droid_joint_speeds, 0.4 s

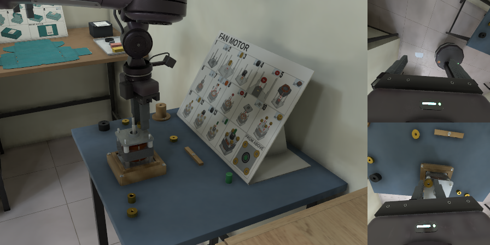R joints 84 36 -102 100 -76 -8 157, 452 -139 111, 0 0 -100, -7 -100 0, 27. L joints -9 123 4 111 -71 28 120, 401 425 309, 0 0 -100, 0 -100 0, 110. Torso joints 817. Base. Camera -24 -851 546, 58 67 -46, 76 -66 0

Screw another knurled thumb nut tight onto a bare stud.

[0.23, -0.01, -0.13, 0.08, 0.02, 0.16, 0.10, 0.64, 0.01, 0.00, 0.00, 0.00, -0.01, 0.01, 0.00, 0.00, -0.004, 0.000, 0.000, 0.000]
